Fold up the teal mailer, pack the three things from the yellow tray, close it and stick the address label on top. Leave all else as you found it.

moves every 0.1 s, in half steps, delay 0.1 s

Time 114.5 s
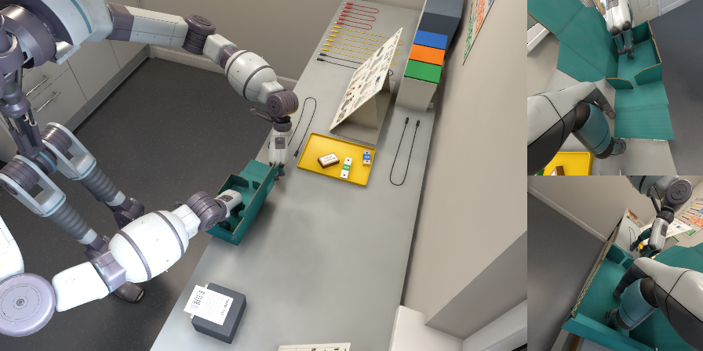C553 R466770412506600499551497586015t523533653i523583655m509554593e370691315 L504770466500599516500484599031t521477653i521406655m509446593e434694565

Rt502497501
Li500503500
Rt501497501
L500502503
Rt500496501 L501476504
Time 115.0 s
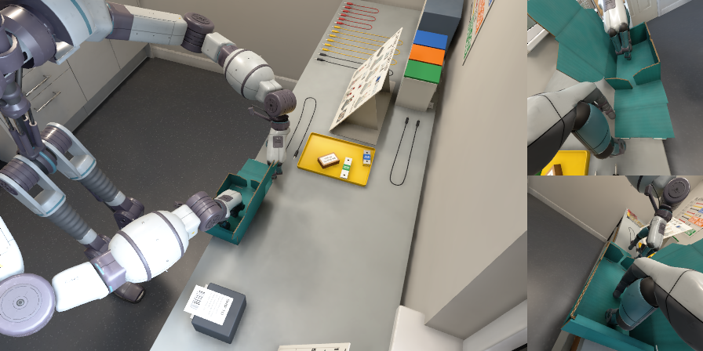C553 R465770412506600500551497586014t524534653i523583655m509554593e370691315 L502770467500599516500484599031t521477653i521406655m509446593e433694567

L502450509500502497500
R498530497t499496501 L485446520494508489500i500503500
L457468532488514482500i500500499
Rt498496501 L437486540481518477500i500499500
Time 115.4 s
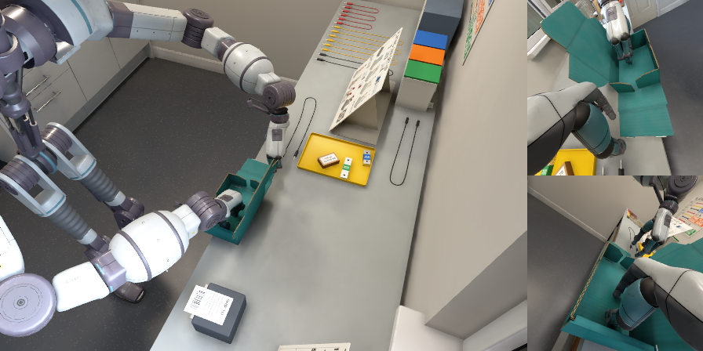C553 R466770412506600500551497586015t524533653i523583655m509554593e370691315 L501762469503599515501485599030t521477653i522408655m509446593e432690571

Rt498496501 L433492544479520473500
Rt498496501 L433494544479522473500
L433496541479522473500e437424584
Rt498496501 L434496540479522473500
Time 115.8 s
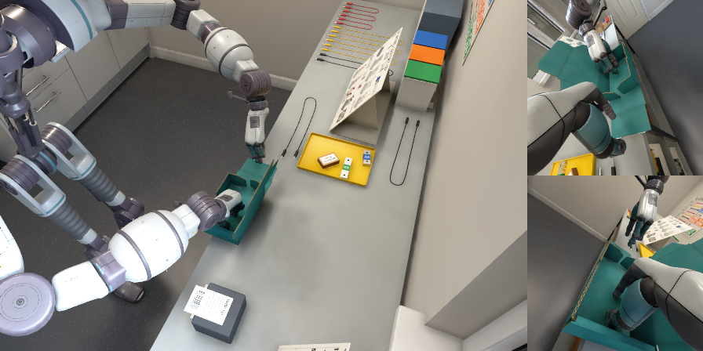C553 R465770412506600500551497586015t523533653i523583655m509554593e370691315 L487759477525597499515498599031t521477653i522407655m509446593e415677593

L439502539480520472500
Rt497496502 L446522528483518470500
L456542515488516466500
L462556507490514465500
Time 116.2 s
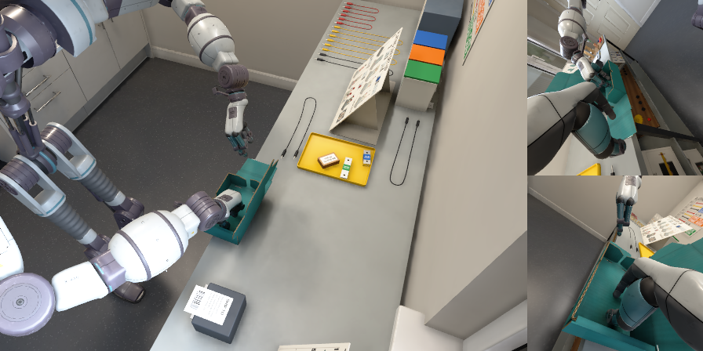C553 R465770412506600500552497586015t522534653i523583655m509554593e370691315 L475760483543588483528505596031t521477653i522407655m509446593e407664603

Rt497495501 L467556506493514465500
L473546504495510471500
L480534503495508478500
L486530501496506483500
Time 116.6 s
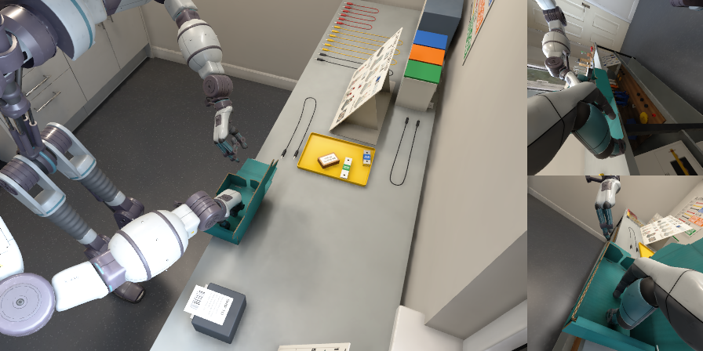C553 R465770412506600499552497586014t522534653i523583655m509554593e370691315 L469768484559577475536502593031t521478653i522407655m509446593e404665605

Rt496494501 L487532503496506483500e469534507
L499538496496506483500e460562501
L517550492498506484500e455586492
R501530494 L542556479
